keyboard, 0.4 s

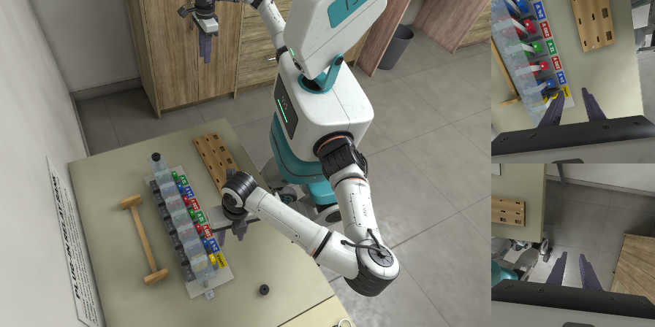R -82 760 1075, 0 100 0, -45 0 89, 31. L 40 849 378, -2 100 1, 94 1 33, 44. Base. Camera 952, 8 80 60, 100 -10 0

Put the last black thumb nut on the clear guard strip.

L> d72 f28 s76 q7
